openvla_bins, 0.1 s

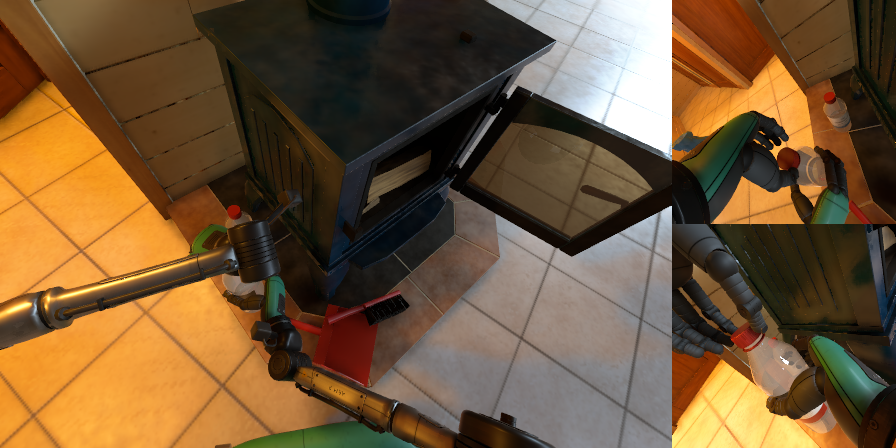R -210 120 646, -88 -20 43, 42 -77 49, 61, tips 16 9 124, 22 85 125, 4 87 125, -13 88 122, -28 86 109. L -195 67 561, -7 48 87, 86 47 -19, 44, tips 14 -17 124, 21 -76 125, 4 -77 125, -12 -77 122, -28 -79 109. Camera 978, 8 -49 -87

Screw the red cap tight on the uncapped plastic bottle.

128 128 128 128 128 128 124 128 128 128 128 128 128 128 128 128 128 128 128 128 128 128 128 128 128 128 128 128 117 128 128 128 128 128 128 128 128 128 128 128 128 128 128 128
